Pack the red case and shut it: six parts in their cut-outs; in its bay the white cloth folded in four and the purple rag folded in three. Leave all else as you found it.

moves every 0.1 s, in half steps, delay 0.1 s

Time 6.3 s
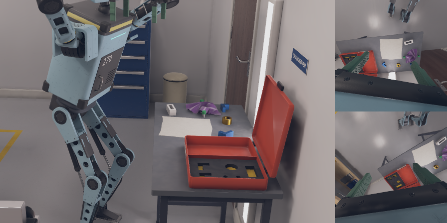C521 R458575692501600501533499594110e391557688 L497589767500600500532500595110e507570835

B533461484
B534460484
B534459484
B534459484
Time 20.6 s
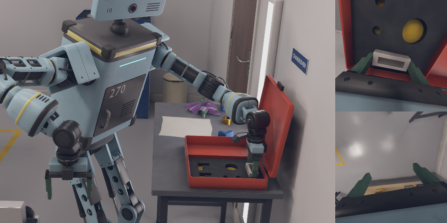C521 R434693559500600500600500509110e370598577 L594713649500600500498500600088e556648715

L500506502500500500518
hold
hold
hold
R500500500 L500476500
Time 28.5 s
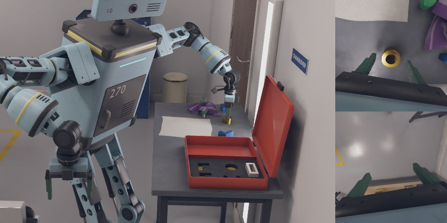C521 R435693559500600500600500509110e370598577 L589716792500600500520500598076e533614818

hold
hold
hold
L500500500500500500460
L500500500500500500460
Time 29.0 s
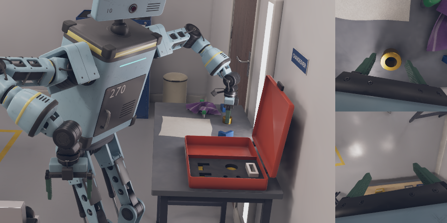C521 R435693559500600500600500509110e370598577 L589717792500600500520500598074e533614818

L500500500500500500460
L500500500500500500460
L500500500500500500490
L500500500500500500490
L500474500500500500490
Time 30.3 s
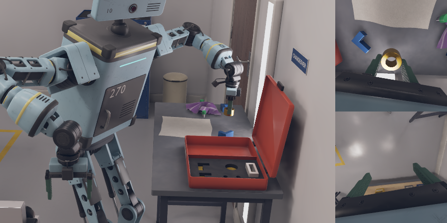C521 R435693559500600500600500509110e370598577 L586697762499600500515500599050e537620814

L486498365500494498500e555592439
L487498363498494500500e557586423
L489496363498494500500e555580409
L487498363500494500500e552574398
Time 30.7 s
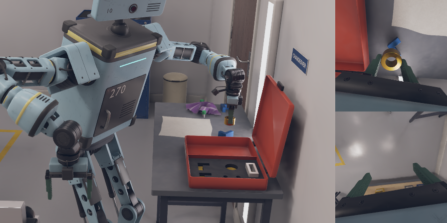C521 R435693559500600500600500509110e370598577 L583697733500600500510500599050e549639798

L487498363500494500500
L484500365500494500500
L486498365498494500500
L486500365498494500500
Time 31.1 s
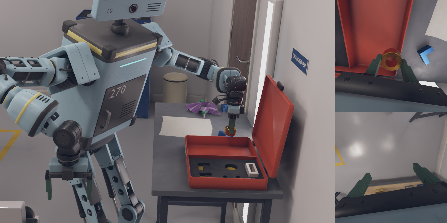C521 R435693559500600500600500509110e370598577 L580697703500600501505500600050e558651773

L487498363498494500500
L487496363500494500500
L487498363500494500500
L488510383498494498500
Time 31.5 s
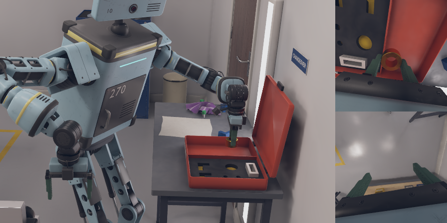C521 R435693559500600500600500509110e370598577 L577697673499600501500499600050e561654743

L491534416
L496538453498498500500
L498520484
hold
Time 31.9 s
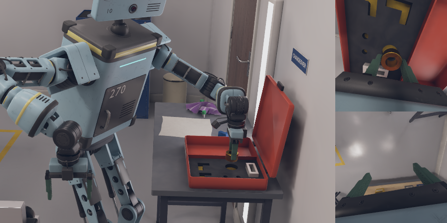C521 R435693559500600500600500509110e370598577 L575703657500600500498500600050e559655732

hold
hold
L498514498
L496530497
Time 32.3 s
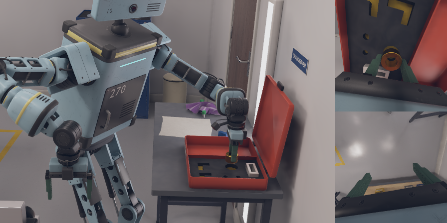C521 R435693559500600500600500509110e370598577 L575703657500600500498500600050e558656732

L500532500
L506524501
L506516501
L502510500
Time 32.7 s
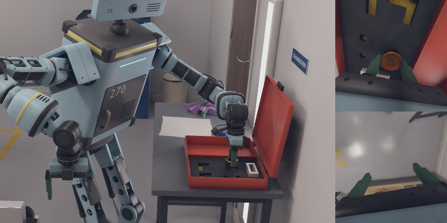C521 R435693559500600500600500509110e370598577 L576710657500600500498500600050e557657732

hold
hold
hold
L498508500
L498516500
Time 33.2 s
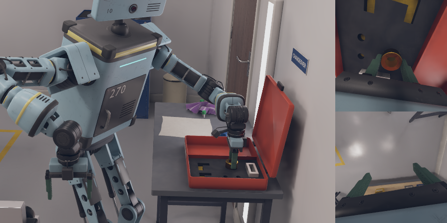C521 R435693559500600500600500509110e370598577 L576711657500600500498500600050e557658732

L498514500
hold
hold
L500504502500500500518
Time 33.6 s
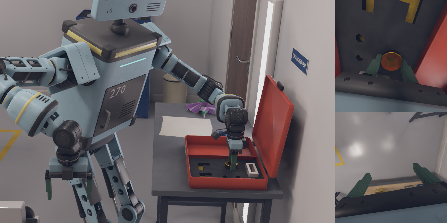C521 R435693559500600500600500509110e370598577 L576713657500600500498500600050e557658731

hold
hold
hold
L501496504e496506501
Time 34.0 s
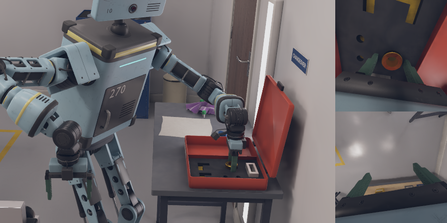C521 R434693559500600500600500509110e370598577 L576713656500600500498500600067e557658731

L501458508
L498418514
L495420552500498500500
L489448593500494500500e523482594
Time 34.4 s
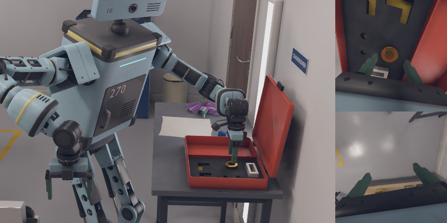C521 R434693559500600500600500509110e370598577 L575700661501600500497500600068e559655737

L487476623502492502500e517482624
L485492635502492502500
L485500635500492502500
L483504635500492502500
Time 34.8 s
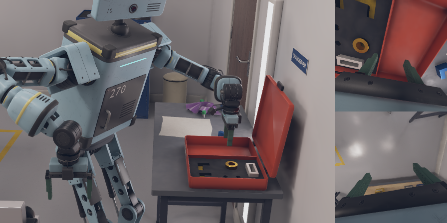C521 R435693559500600500600500509110e370598577 L572697689500600499491501600068e560652765

L483502635502492500500
L485500635502492500500
L485500635502492502500
L483502635500492502500
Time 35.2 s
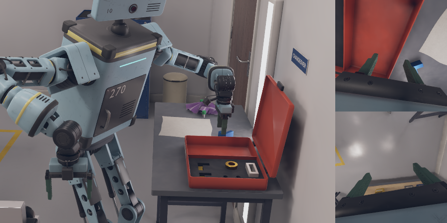C521 R435693559500600500600500509110e370598577 L569697719500600500485500599068e552642794

L484502633500492500500
L486500631502492500500
L488498632502492502500
L486500633500492502500
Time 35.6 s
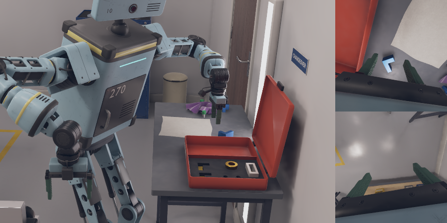C521 R435693559500600500600500509110e370598577 L566697747500600500480500598068e537619815

L486500633500492500500
L486500633500492500500
L488500634500490500500
L488500634500490500500
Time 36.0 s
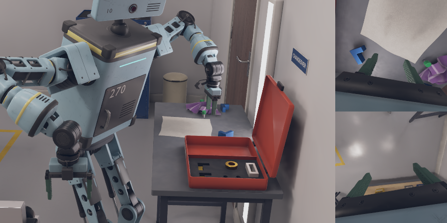C521 R434693559500600500600500509110e370598577 L563697777500600500474500597068e521594821

L488500634500492500500
L487504627500494500500
L491522598500494500500
L493540564
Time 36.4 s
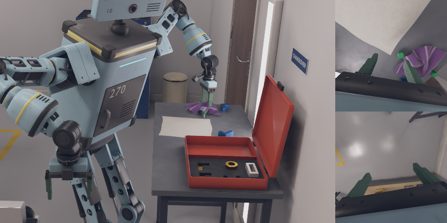C521 R434693559500600500600500509110e370598577 L560699803500600499468501595068e513585821

L498532532
L501512510502500500500
hold
hold
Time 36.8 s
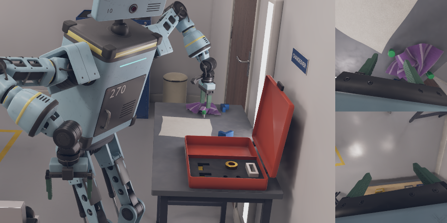C521 R435693559500600500600500509110e370598577 L559703807500600500468500595068e514587821

hold
L500500500
L498516500500500500480
L497546504e518530504
L497560506e524542505
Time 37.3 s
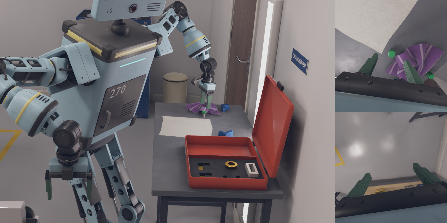C521 R434693559500600500600500509110e370598577 L559708807500600500468500595048e516590822

L500554502
L500536500
hold
hold
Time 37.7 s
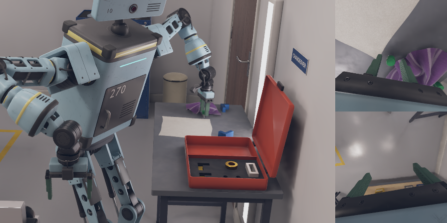C521 R435693559500600500600500509110e370598577 L559716808500600500468500595048e520596822

hold
hold
L500500500500500500460
L500500500500500500460
L500500500500500500460
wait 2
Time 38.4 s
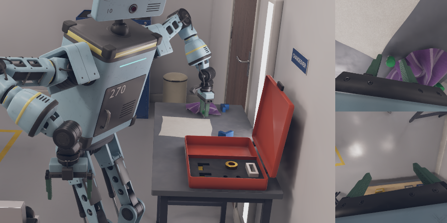C521 R435693559500600500600500509110e370598577 L559716808500600500468500595048e520596822

L500500500500500500460
L500500500500500500471
hold
L500476500
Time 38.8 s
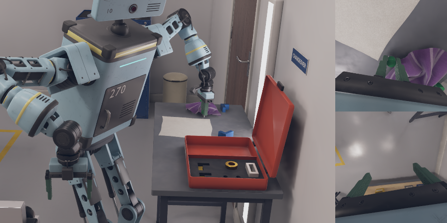C521 R435693559500600500600500509110e370598577 L559716808500600500468500595021e520596822

L500434500
L500410482
L501414450500502500500
L504440416500504500500
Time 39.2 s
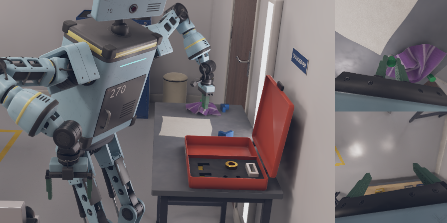C521 R434693559500600500600500509110e370598577 L559702805500600500468500595020e513585821

L505472388500506502500e521510497
L505494374500508502500e540540500
L506500372500508500500e553558497
L506502370498506500500e559574496
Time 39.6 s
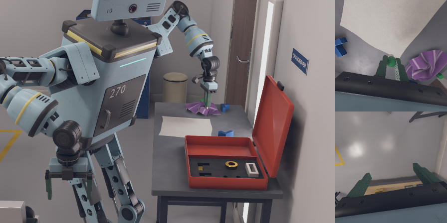C521 R435693559500600500600500509110e370599577 L560696780499600501473499596020e520592820

L506500370498506500500e564594491
L506500370500508500500
L508500370500508498500
L508500370500506500500
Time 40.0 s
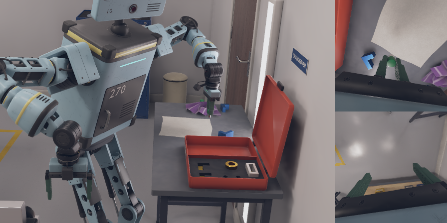C521 R434693559500600500600500509110e370598577 L562696752500600500478500598020e535616816

L506500372500506500500
L506500370500508500500e566626402
L506500370500508500500
L506500368500508498500
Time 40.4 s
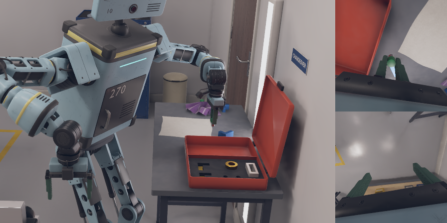C521 R435693559500600500600500509110e370598577 L563696723500600500483500598020e550644795

L504502369500508500500
L504500369498506500500
L506500370498506500500e534518371
L506500368498508500500e530500373
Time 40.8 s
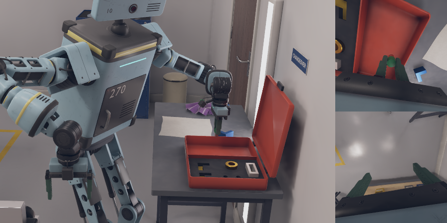C521 R435693559500600500600500509110e370598577 L564696691499600500488499599020e559654767

L506500368498508500500
L506500370500506500500
L506500370500506498500
L506500370498508498500
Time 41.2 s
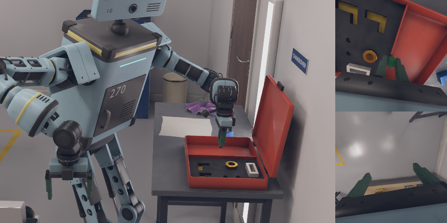C521 R435693559500600500600500509110e370598577 L566696666499600501492499600020e561653738

L506502370498508500500
L505514388498506500500
L503536420
L504538456496502499500
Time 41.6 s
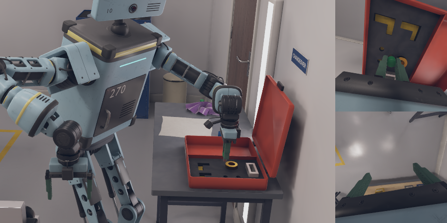C521 R435693559500600500600500509110e370598577 L567698640500600501497499600020e555649714

L502522484
hold
hold
hold
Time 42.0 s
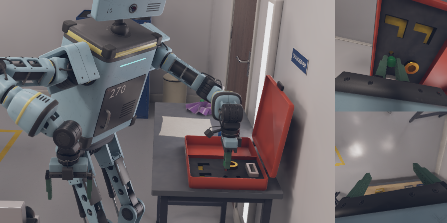C521 R435693559500600500600500509110e370598577 L567702637500600500498500600020e554650713

L496514497
L494528497
L500530500
L506524501
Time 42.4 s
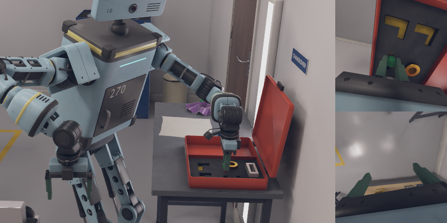C521 R435693559500600500600500509110e370598577 L566706636500600500498500600020e553652713

L506518501
L502512500
hold
hold
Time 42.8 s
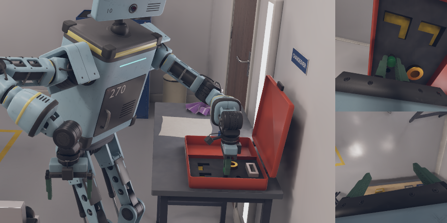C521 R435693559500600500600500509110e370598577 L567710636500600500498500600020e552653712

L500500500
hold
L500502500
L500510500
L498520500
hold
